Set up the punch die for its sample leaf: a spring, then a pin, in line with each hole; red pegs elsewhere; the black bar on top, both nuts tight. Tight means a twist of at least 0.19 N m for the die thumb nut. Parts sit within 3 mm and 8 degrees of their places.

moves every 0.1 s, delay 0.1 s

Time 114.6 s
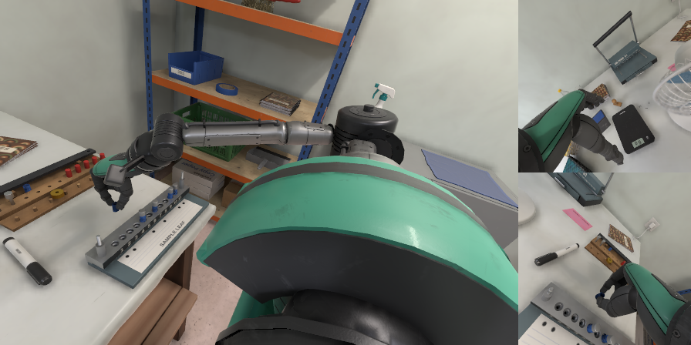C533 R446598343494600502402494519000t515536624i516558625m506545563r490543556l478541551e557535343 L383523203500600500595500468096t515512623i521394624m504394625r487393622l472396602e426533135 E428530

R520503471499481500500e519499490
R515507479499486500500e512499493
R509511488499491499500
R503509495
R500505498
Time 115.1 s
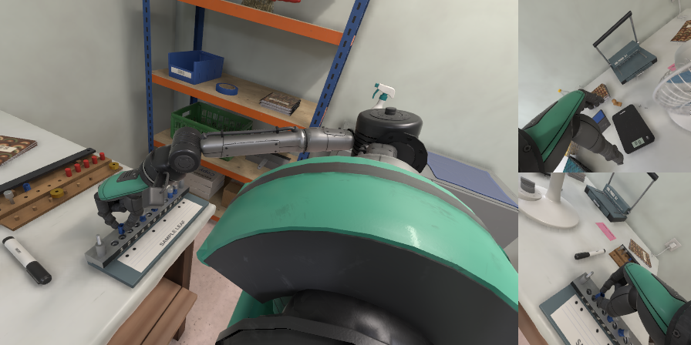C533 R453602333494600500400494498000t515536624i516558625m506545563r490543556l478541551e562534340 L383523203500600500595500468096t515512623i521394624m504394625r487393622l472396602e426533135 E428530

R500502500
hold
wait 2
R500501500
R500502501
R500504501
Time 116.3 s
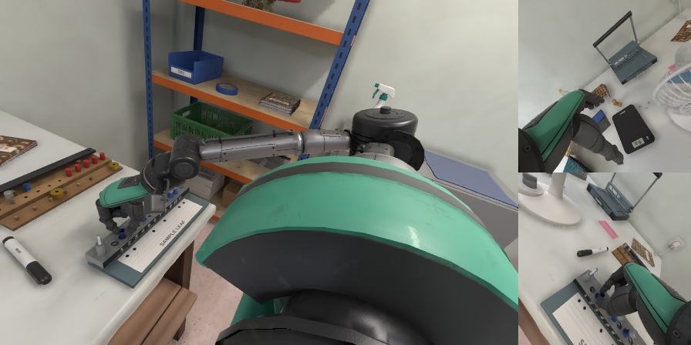C533 R453605334494600500400494498000t515536624i516558625m506545563r490543556l478541551e561534341 L383523203500600500595500468096t515512623i521394624m504394625r487393622l472396602e426533135 E428530

hold
hold
R500500500500499500500t501504499i501496499
Rt499500500i500499500
R500499500t500499500i500501500
Rt500499500i500502500
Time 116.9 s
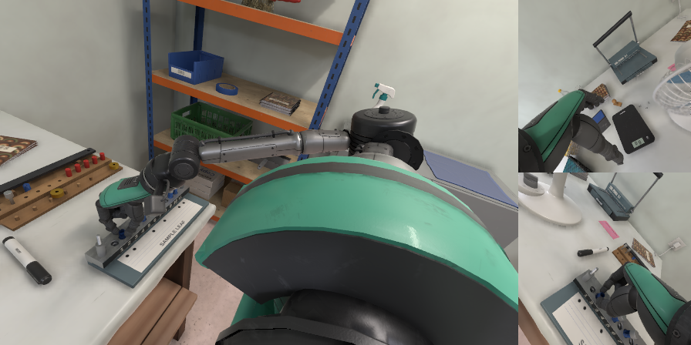C533 R453605334494600500400494497002t515535624i516559626m506545563r490543556l478541551e561534341 L383523203500600500595500468096t515512623i521394624m504394625r487393622l472396602e426533135 E428530

Rt500498500
R500498500t500497500i499503500
R500496500t500492500i499507500m500498503r500499504l500499503
R500494500m500499504
R497489500m500499507r500497504l501498506
R491484502m500500505r500499505l500499504
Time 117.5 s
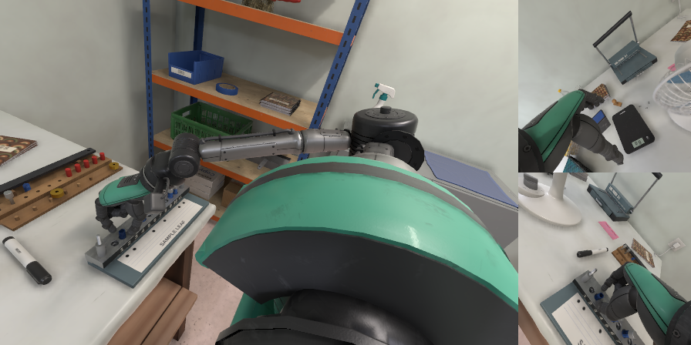C533 R453603334494600500400494497013t515527624i515567626m506544566r490542559l478540554e561534340 L383523203500600500595500468096t515512623i521394624m504394625r487393622l472396602e426533135 E428530

R475484505r500499505l500500502
R460489509m500500502r500500504l500500502
R450494511m500500502l501499502
R448497512m500500502l501499502
R448499511m500500502r500500501
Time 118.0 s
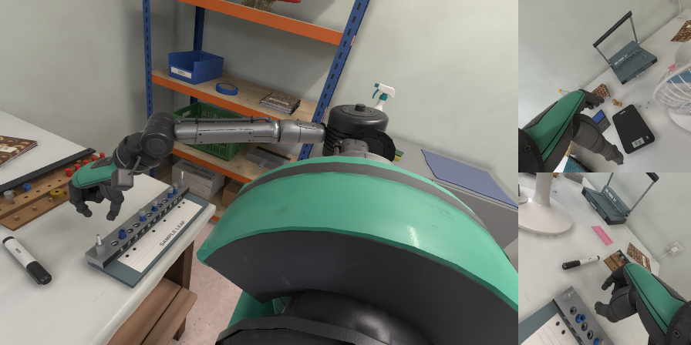C533 R436598337495600499400495497014t515526624i515568626m506543571r490540565l479539558e544539348 L383523203500600500595500468096t515512623i521394624m504394625r487393622l472396602e426533135 E428530

R448499511501501501500m500500502l500500501e450508509
R448500512m500500502e450506505
R448499513e450507501
R448501512e450508498
R448501512
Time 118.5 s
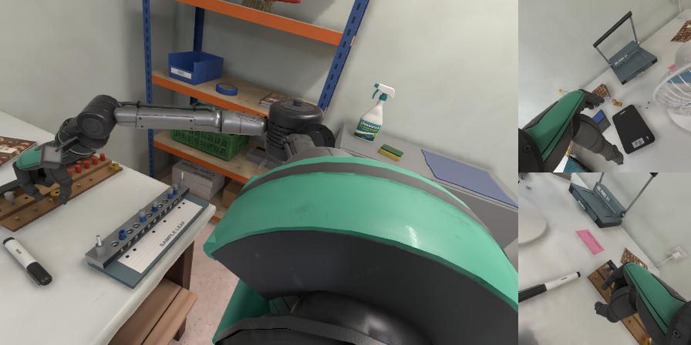C533 R410598343494600499400494498014t515526624i515568626m506543574r490540566l478539559e518543350 L383523203499600500595500468096t515512623i521394624m504394625r487393622l472396602e426533135 E428530

R452501511
R458502510
R472506507
R485509505
R495508503
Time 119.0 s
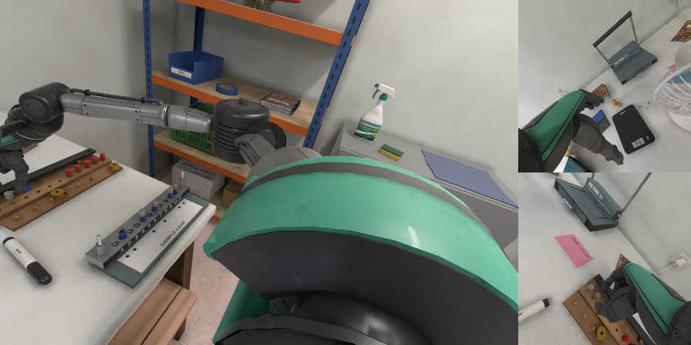C533 R390599347494600499400494498014t515526624i515568626m506543574r490540566l478539559e501546346 L383523203500600500595500468096t515512623i521394624m504394625r487393622l472396602e426533135 E428530

R499505501
R500502500501500500500
hold
hold
hold
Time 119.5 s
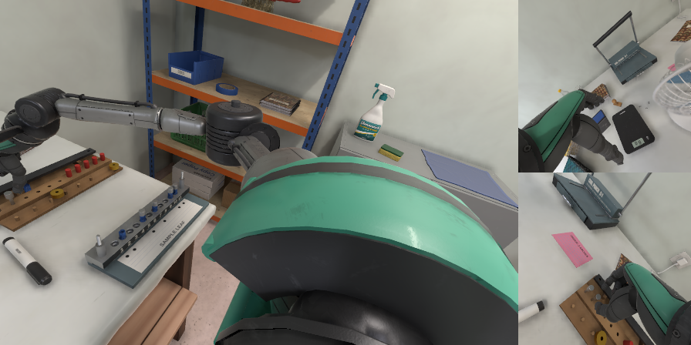C533 R389601347494600500400494498014t515526624i515568626m506543574r490540566l478539559e500546346 L383523203500600500595500468096t515512623i521394624m504394625r487393622l472396602e426533135 E428530

R501507500t500505500i500494500
R501513500
R500513500t500505500i500494500
R500506500t501504500i501493500
R500502500t500504500i501494500
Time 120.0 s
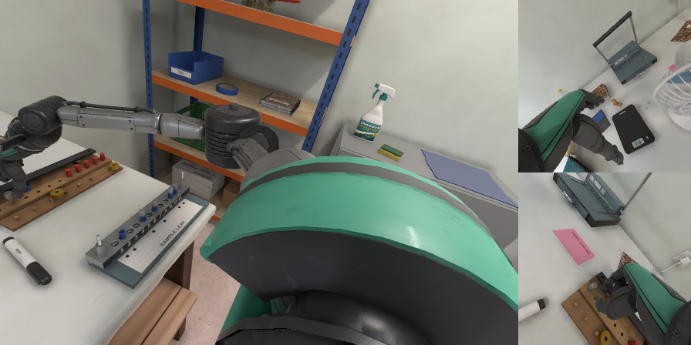C533 R389605347494600500400494498005t515532624i515560626m506543574r490540566l478539559e500548345 L383523203500600500595500468096t515512623i521394624m504394625r487393622l472396602e426533135 E428530

Rt500504500i501493500
Rt500502499i500496499
R500499500t501506498i501492497m500500498r500500498l501501499
R500490500t501508497i501492496m500500497r500500497l501500497
R503478499t501510497i502491497m500500497r500500497l501500497
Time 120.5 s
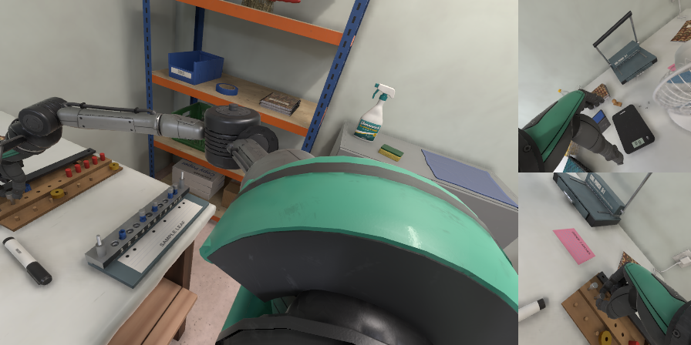C533 R389604347494600500400494498002t515533624i516557626m506543572r490540564l479539558e500548345 L383523203500600500595500468096t515512623i521394624m504394625r487393622l472396602e426533135 E428530

R515467496500499500500m500500497r500500497
R529465493500497500500m500500497r500500497l500500497
R543472491500497500500t501508498i501491497m500500497r500500497e544486511
R552482489499497500500e550488509
R556489488499497500500m500500497r500501497l500501498
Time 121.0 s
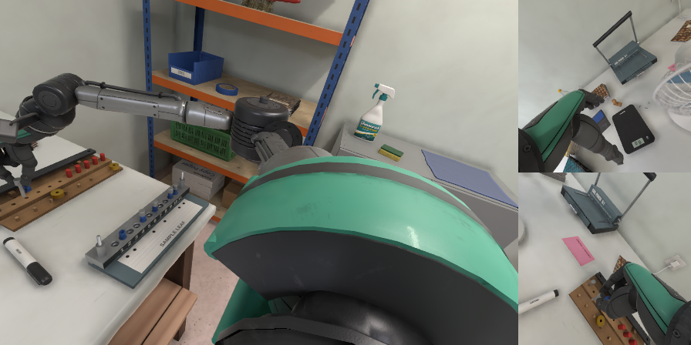C533 R404591344493600500400493494002t515534624i516557626m506544568r490540560l479539554e516543350 L383523203500600500595500468096t515512623i521394624m504394625r487393622l472396602e426533135 E428530

R558494487499496499500
R557496487499496499500
R557498487499497499500m500501498r499501499l500501499
R558499487499497499500
R557499487499497499500e555491485
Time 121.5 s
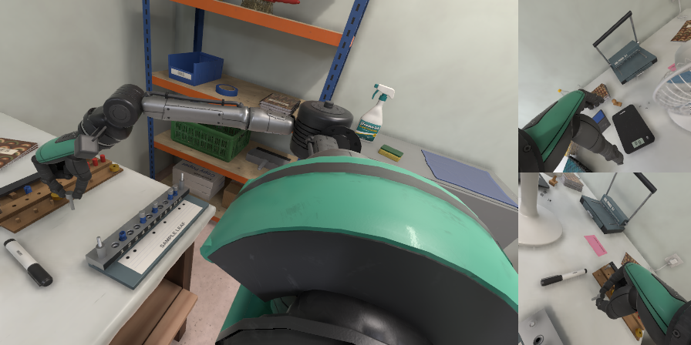C533 R432589338494600500401494489002t515534624i516557626m507545565r490541557l478541552e544538348 L382524203500600500595500468096t515512623i521394624m504394625r487393622l472396602e426533135 E428530

R554500488499496500500m500500499r500501499l500501499e551495481
R548503489e545495479
R533506492499498500500
R519512495
R507510498
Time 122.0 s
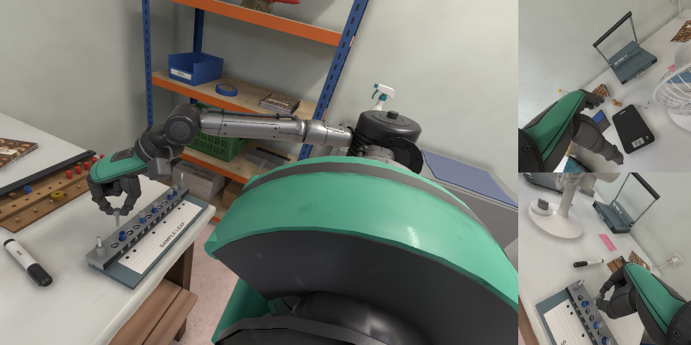C533 R452592334493600499401493485002t515534624i516557626m507545564r490542557l478542551e562535340 L382524203499600500595501468096t515512623i521394624m504394625r487393622l472396602e426533135 E428530

R502506500500499499500
hold
R500500500
hold
hold
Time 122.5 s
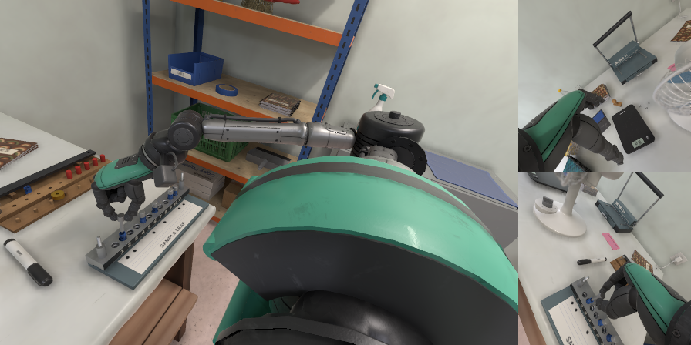C533 R453593334494600499401494484002t515534624i516557626m507545564r490542557l478542551e563535340 L382524203500600500595500468096t515512623i521394624m504394625r487393622l472396602e426533135 E428530

hold
R500500500
R499502500500500499500
R499503500
R499504500
R500505500
R500506499
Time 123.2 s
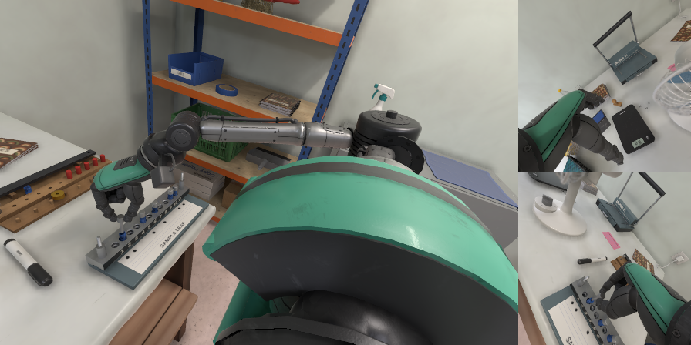C533 R452595334495600499401495484002t515534624i516557626m507545564r490542557l478542551e562535340 L382524203500600500595500468096t515512623i521394624m504394625r487393622l472396602e426533135 E428530

R500505499
R500505500501500500500
R500505500
R500505500
R500505500
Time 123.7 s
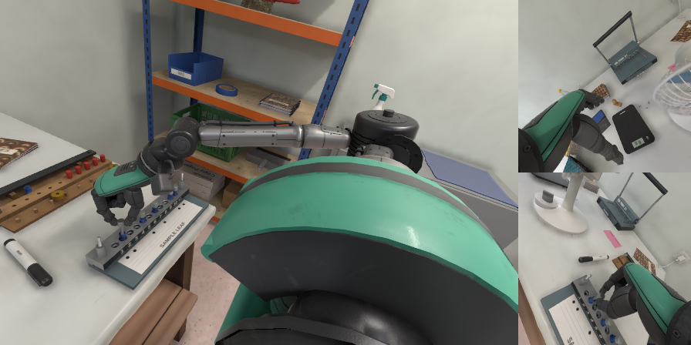C533 R452598334495600500401495484002t515534624i516557626m507545564r490542557l478542551e561535341 L382524203500600500595500468096t515512623i521394624m504394625r487393622l472396602e426533135 E428530

R501505500
R501505500
R500505500
R500505500
R500505500
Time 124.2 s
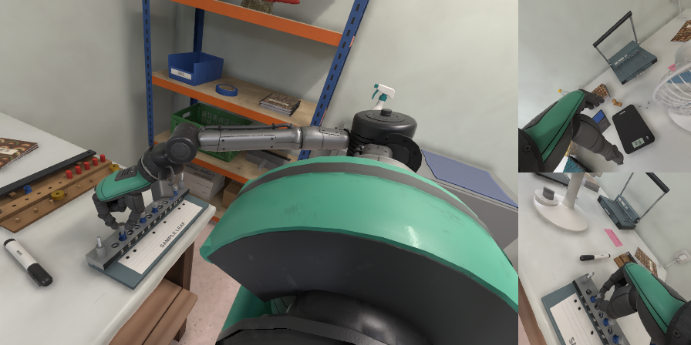C533 R452600334495600500401495484002t515534624i516557626m507545564r490542557l478542551e560535341 L382524203500600500595500468096t515512623i521394624m504394625r487393622l472396602e426533135 E428530

R500505500
R500505500
R500504500
hold
hold
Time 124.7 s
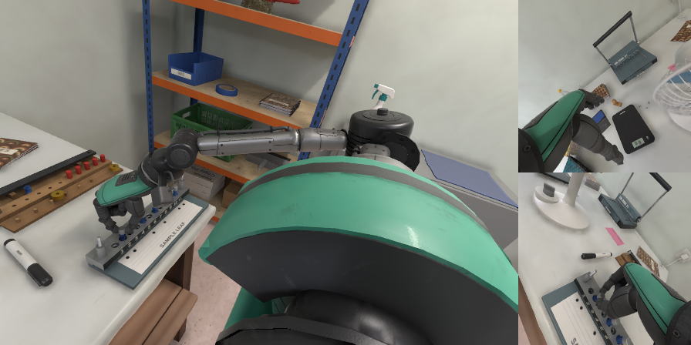C533 R452603334495600500401495484002t515534624i516557626m507545564r490542557l478542551e560535341 L382524203500600500595500468096t515512623i521394624m504394625r487393622l472396602e426533135 E428530

hold
Rt501504499i501496499
Rt499500500i500499500
Rt500499500i500501500
Rt500498500i500501500
R500499500t500498500i499502500
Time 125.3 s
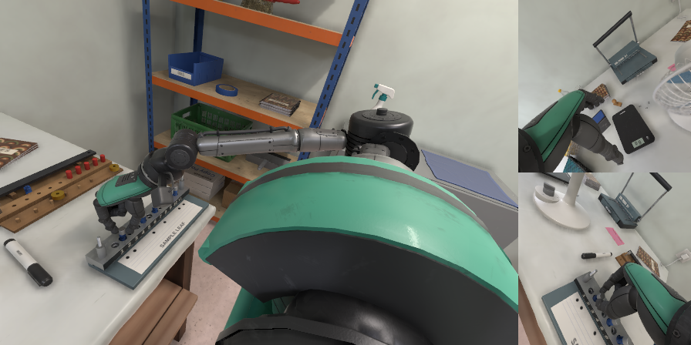C533 R452603334495600500401495484005t515532624i516558626m507545564r490542557l478542551e560535341 L382524203500600500595500468096t515512623i521394624m504394625r487393622l472396602e426533135 E428530

R500498500t500497500i499503500
R500496500t500493500i499509499m500500502r500499502l501498502
R500494500500501500500t500496500m500501504r500498506l501498503
R497488501500504500500m500500505l500498506
R493484503500508500500m500500504l500499505
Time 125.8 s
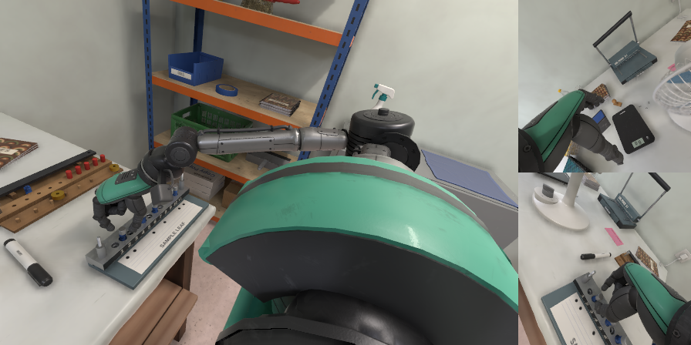C533 R452600334495600500401495486015t515526624i515567625m507545568r490540562l479539555e560535341 L382524203500600500595500468096t515512623i521394624m504394625r487393622l472396602e426533135 E428530

R486485505500514500500m500498505r500500502
R480490507500518500500r500500502l501500502
R477495509500520500500m500499504r500500502l501500502
R476497510501520500500r500500502
R475498510501520500500r500500502
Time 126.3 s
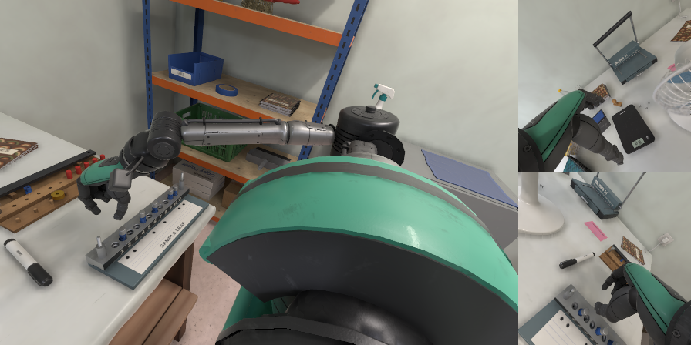C533 R442596338496600501401495515014t515526624i515568625m507543574r490540565l479539559e552537345 L382524203500600500595500468096t515512623i521394624m504394625r487393622l472396602e426533135 E428530

R475498510501521500500
R475499509501521501500
R475500509501520501500
R476500510501520500500
R476500510500520500500
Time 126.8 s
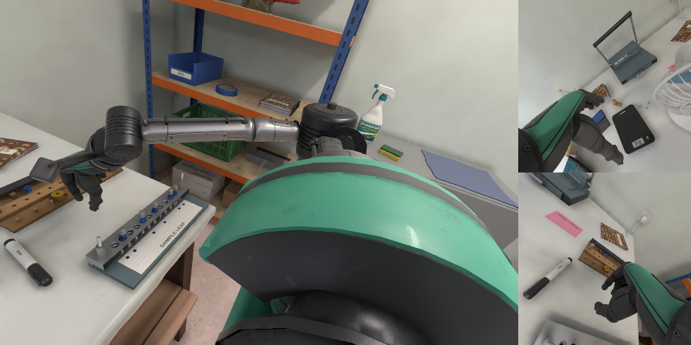C533 R430596343496600503413495548014t515526624i515568625m507543574r490540566l479539560e537540349 L382524203499600500595501468096t515512623i521394624m504394625r487393622l472396602e426533135 E428530

R475500510501520500500
R475500509501520500500
R475500509501520500500
R475499510501520501500e462504498
R475500510501520501500e461503496
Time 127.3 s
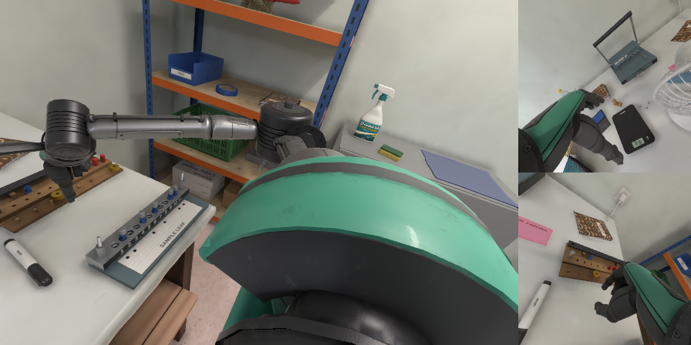C533 R417596348497600504435495575014t515526624i515568625m507543574r490540566l479539560e518544350 L382524203499600500595501468096t515512623i521394624m504394625r487393622l472396602e426533135 E428530

R476500510501520500500e461503494
R476501509501520500500e462503492
R475501509501520500500
R475502509501521500500
R475502510501520501500
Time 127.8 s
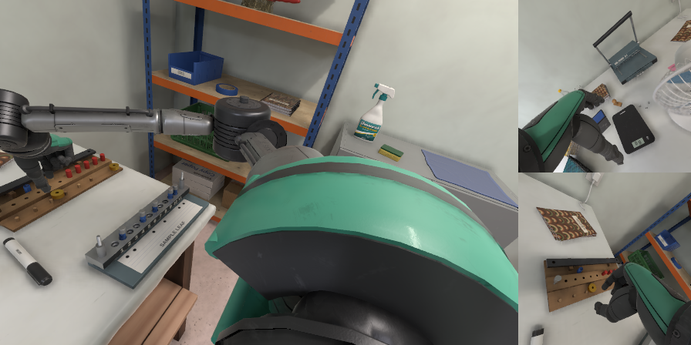C533 R405596352499600505465495594014t515526624i515568625m507543574r490540566l479539560e499545345 L383523203499600500595501468096t515512623i521394624m504394625r487393622l472396602e426533135 E428530

R476503510501520501500
R476504510501520501500
R476505509501520500500
R476507509501520500500
R478509509501520500500
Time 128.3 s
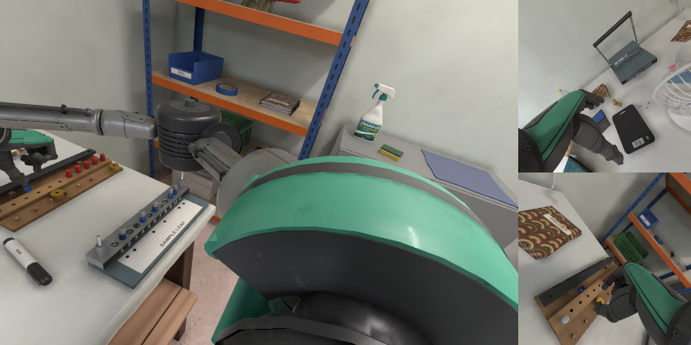C533 R393599357501600505499495600014t515526624i515568625m507543574r490540566l479539560e479547334 L383523203499600500595501468096t515512623i521394624m504394625r487393622l472396602e426533135 E428530

R480512509501519501500
R487515506501516501500
R493516503501512501500
R498512502
R500506501
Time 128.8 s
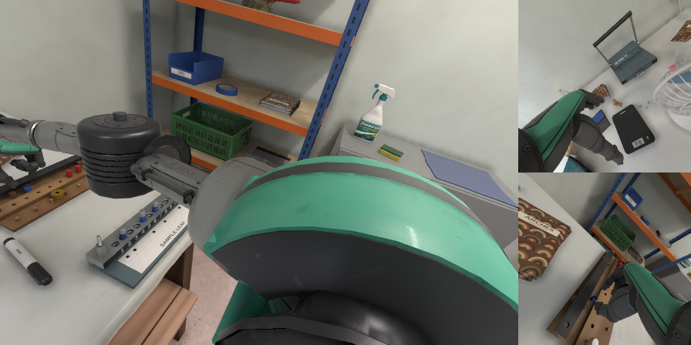C533 R387606359502600505524494597014t515526624i515568625m507543574r490540566l479539560e465550318 L383523203500600500595500468096t515512623i521394624m504394625r487393622l472396602e426533135 E428530

hold
R500500500
hold
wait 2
R500507500t500505500i500496500
R500513500
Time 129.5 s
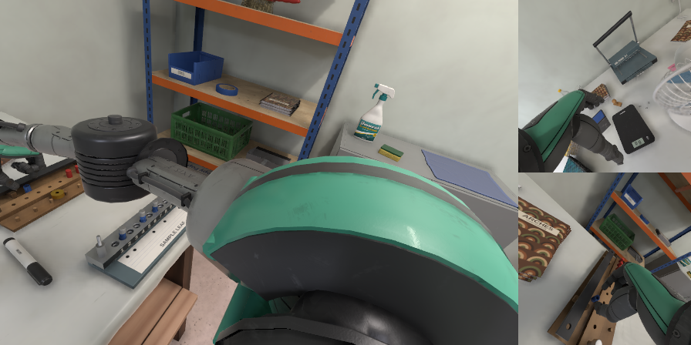C533 R387606360501600506523494597014t515526624i515568625m507543574r490540566l479539560e465550318 L383523203500600500595500468096t515512623i521394624m504394625r487393622l472396602e426533135 E428530

R500513499t500505500i500496500
R500507500t500504500i500496500
R500503500t500504500i500496500
Rt500504500i501495500
Rt500505500i501495500
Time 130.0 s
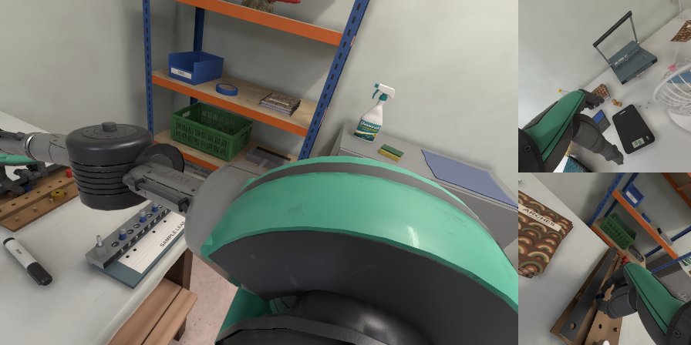C533 R387611360501600506523494597003t515534624i515561625m507543574r490540566l479539560e464552317 L383523203500600500595500468096t515512623i521394624m504394625r487393622l472396602e426533135 E428530

R501497500t500505500i501495500
R501489499500498500500t500503499i500497499
R502480499500495500500t501507497i501493497m500500498r500500498l500500498
R507475497500488500500t501508497i501492497m500500497r500500497e523488533
R514476494500483499500t501509497i501491497m500500497r500500497l501500497
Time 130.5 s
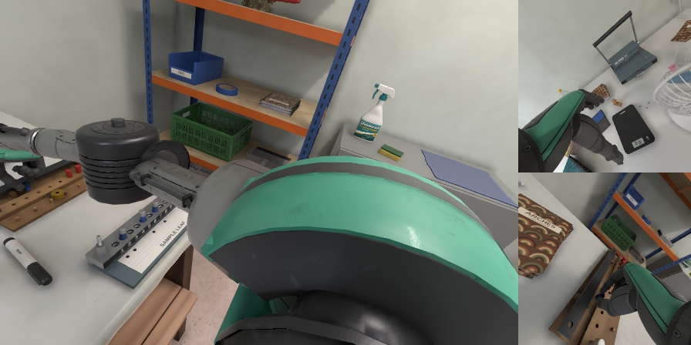C533 R387606359501600506519494598000t515536624i516558625m507543573r490540565l479539559e469550324 L383523203500600500595500468096t515512623i521394624m504394625r487393622l472396602e426533135 E428530

R521480491499480499500m500500497r500500497
R524484489499479500500m500500497r500500497l501501497
R527488488499479500500m500500497r500500497
R528491486499479499500
R528493486499479499500m500500497r500501497l500500498
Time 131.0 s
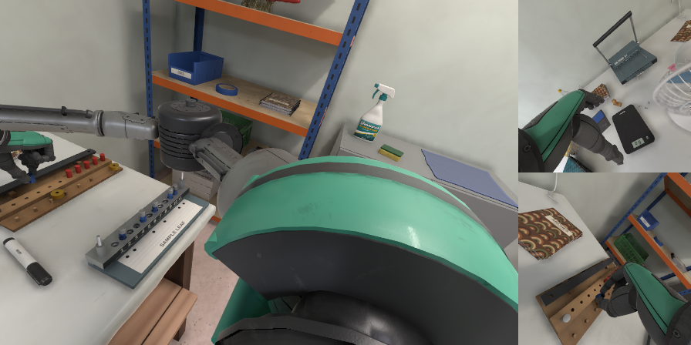C533 R398597354499600507484493598000t515536624i516558625m507543568r490540560l479540555e490546341 L383523203500600500595500468096t515512623i521394624m504394625r487393622l472396602e426533135 E428530

R528494486499479500500
R529495487499479500500m500500497r500501497l500500498
R529496487499479499500e541492513
R528497487499479499500m500501498r499501499l500501499
R528497486499480500500
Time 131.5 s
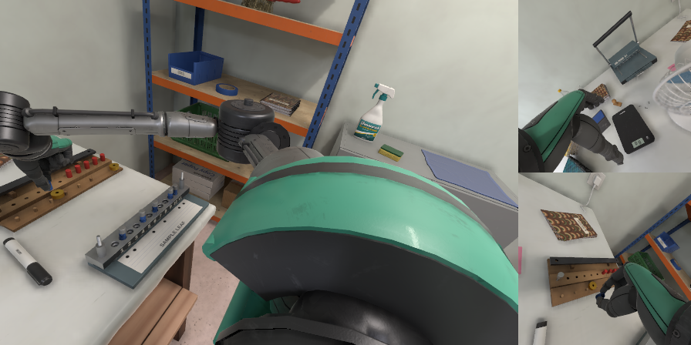C533 R412595348497600506450493586000t515536624i516558625m507544565r490541557l479540552e511544349 L383523203500600500595500468096t515512623i521394624m504394625r487393622l472396602e426533135 E428530

R528498486499480500500
R528498487499479500500m500501499r500501499l500501499
R528499487499479499500
R529499487499479499500
R528499487499479500500
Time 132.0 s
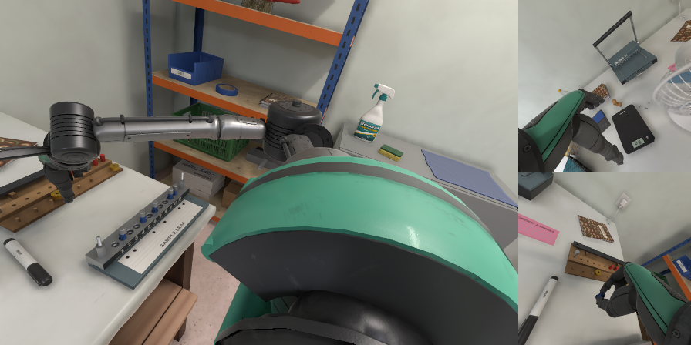C533 R426594341495600505423494563001t515536624i516558625m507545563r490542556l478542551e531541350 L383523203500600500595500468096t515512623i521394624m504394625r487393622l472396602e426533135 E428530

R528500487499479500500
R528501487499480500500
R528502487499480500500
R528503487499480500500
R528505487499479500500e533495487
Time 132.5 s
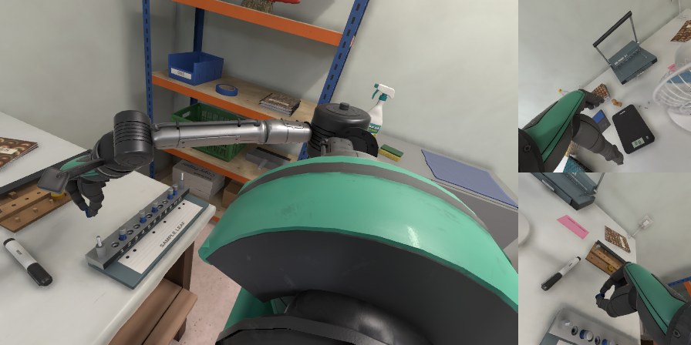C533 R440594334494600502405493532001t515536624i516558625m507545563r490542556l478542551e550537346 L383523203500600500595500468096t515512623i521394624m504394625r487393622l472396602e426533135 E428530

R526508488499479500500
R523512489499480500500
R516517492500484500500
R509518496500489499500
R503513499
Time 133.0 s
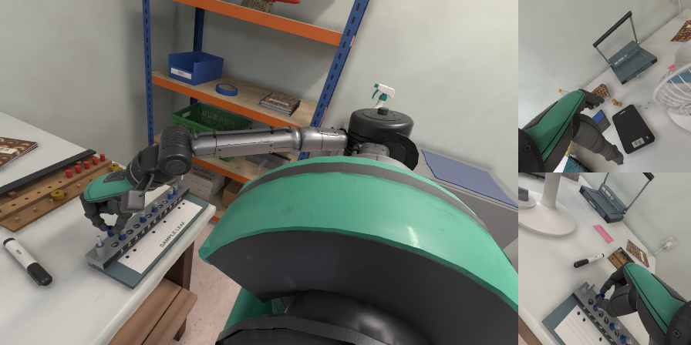C533 R450600329493600501400493501001t515536624i516558625m507545563r490542556l478542551e560535341 L383523203500600500595500468096t515512623i521394624m504394625r487393622l472396602e426533135 E428530

R501507500
hold
hold
R500500500
hold
hold
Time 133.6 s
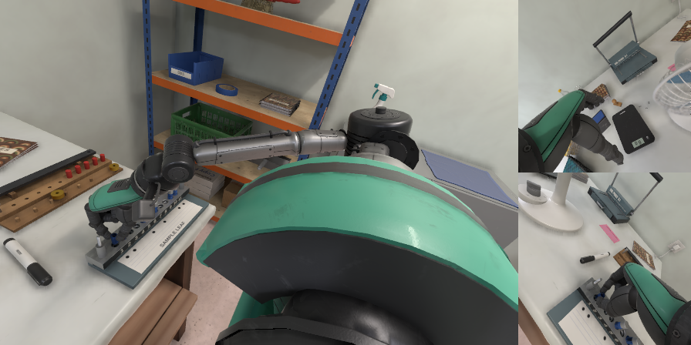C533 R451603329494600500400494498001t515536624i516558625m507545563r490542556l478542551e559535341 L383523203500600500595500468096t515512623i521394624m504394625r487393622l472396602e426533135 E428530

R500500500
R500501499
R500503499
R500504500
R500505500
R500505500
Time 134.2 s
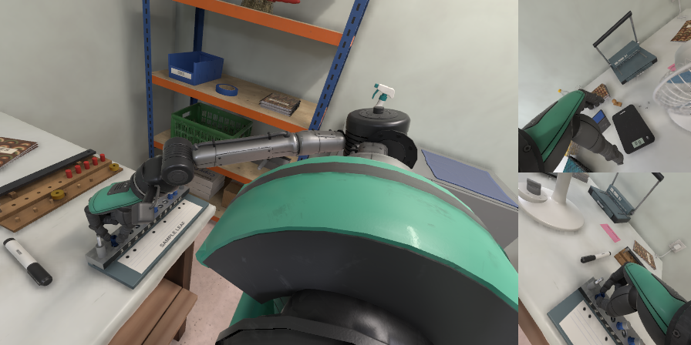C533 R451605329494600500400494498001t515536624i516558625m507545563r490542556l478542551e559535342 L383523203500600500595500468096t515512623i521394624m504394625r487393622l472396602e426533135 E428530

hold
R500501500
R500500500
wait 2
R500500500500499500500t500504499i501496499
Rt500501500i500499500
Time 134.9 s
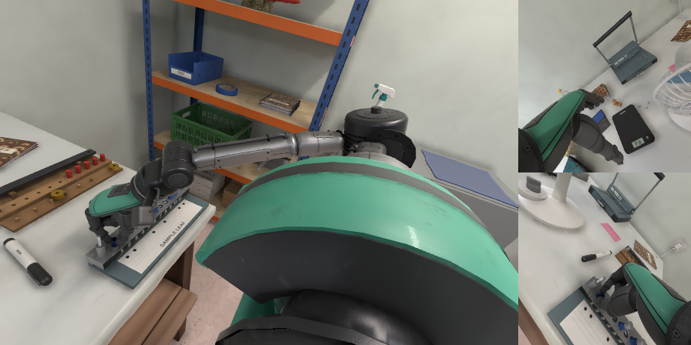C533 R451606329494600500400494498001t515536624i516558625m507545563r490542556l478542551e558535342 L383523203500600500595500468096t515512623i521394624m504394625r487393622l472396602e426533135 E428530

R500499500t500499500i500501500
Rt500498500i500502500
R500498500t500498500i500502500
R500498500t500497500i499503500
R500496500t500492500i499507500m500498503r500500503l500499503
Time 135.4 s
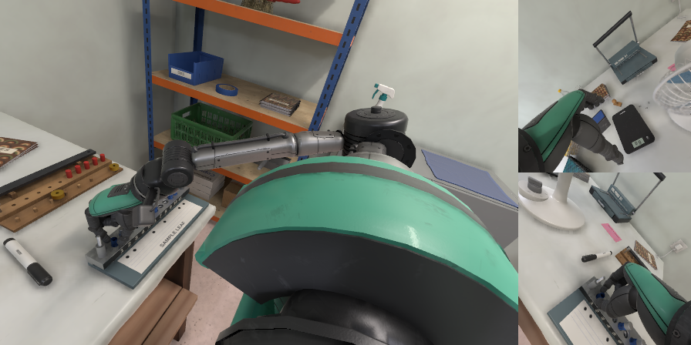C533 R451605329494600500400494497005t515533625i516561625m507545563r490542556l478542551e558535342 L383523203500600500595500468096t515512623i521394624m504394625r487393622l472396602e426533135 E428530

R500493500m500499503r500499504
R499485500m499499507r500498507l501498506
R494477501m499500505l500499503
R480471504r500500504l500500503
R464470507m500500502r500500502l500500502
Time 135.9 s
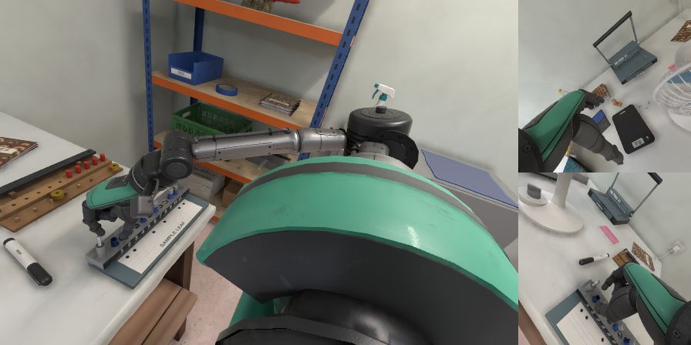C533 R449598329494600500400494497015t515526624i515568626m506544570r490540563l478540557e557535343 L383523203500600500595500468096t515512623i521394624m504394625r487393622l472396602e426533135 E428530

R451477510m500500502r500500502
R445485511m500500502
R443491512m500500502r500500501l501500501
R443495512m500500502r500500501
R443498512m500500502e444509504
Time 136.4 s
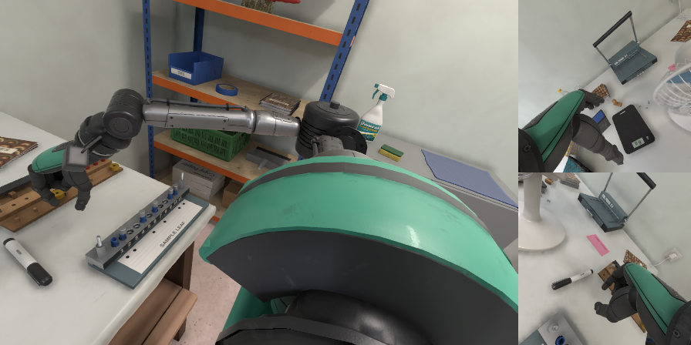C533 R424589334495600499400495497015t515526624i515568626m506543572r490540566l478540559e532541350 L383523203499600500595500468096t515512623i521394624m504394625r487393622l472396602e426533135 E428530

R442501511e445506500
R442504512e445505496
R444510512e447507492
R451517511
R459523509
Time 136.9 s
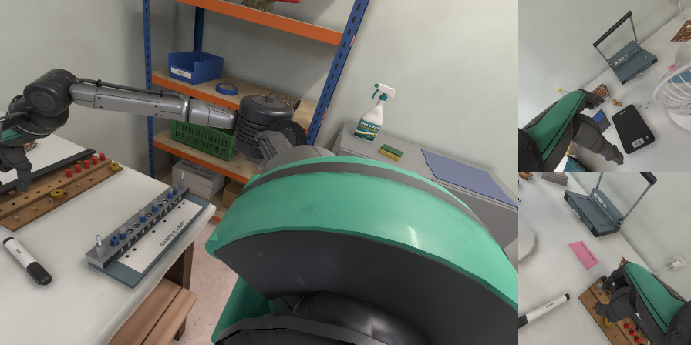C533 R396591340495600499400495497015t515526624i515568626m506543574r490540566l479540559e505544347 L383523203500600500595500468096t515512623i521394624m504394625r487393622l472396602e426533135 E428530

R475525506
R489522503
R499515502
R501508501
hold
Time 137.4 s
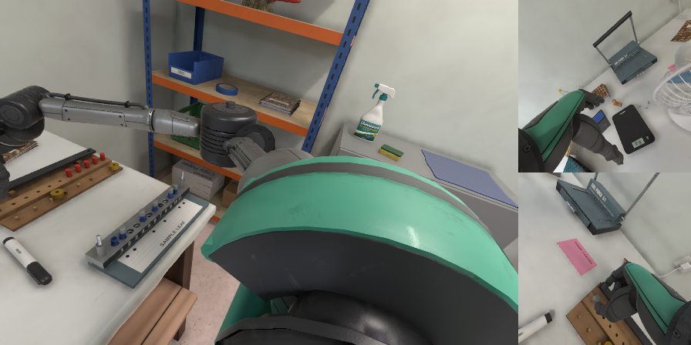C533 R387601341494600499400494497015t515526624i515568626m506543574r490540566l479540559e498548345 L383523203500600500595500468096t515512623i521394624m504394625r487393622l472396602e426533135 E428530

hold
R501508500t500503500i500497500
R501514501t500505500i500494500
R501514501t500505500
R500508500t500505500i501494500
